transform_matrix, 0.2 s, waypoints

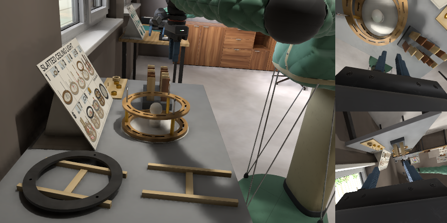R 702 -524 973, 15 89 -42, -99 17 1, 66. L 669 143 1002, 0 1 -100, 29 -96 -1, 26. Camera 792 1214 1259, -10 -91 -41, -99 8 8
right matrix: -0.079 -0.985 0.150 0.702 -0.417 0.170 0.893 -0.524 -0.906 0.008 -0.424 0.973; gripper: 0.066
left matrix: 0.958 0.287 -0.001 0.669 0.287 -0.958 0.008 0.143 0.001 -0.008 -1.000 1.002; gripper: 0.026

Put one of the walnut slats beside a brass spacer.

right matrix: -0.079 -0.985 0.151 0.702 -0.416 0.170 0.893 -0.524 -0.906 0.008 -0.424 0.973
left matrix: 0.995 0.099 0.001 0.677 0.099 -0.995 0.001 0.093 0.001 -0.001 -1.000 1.013
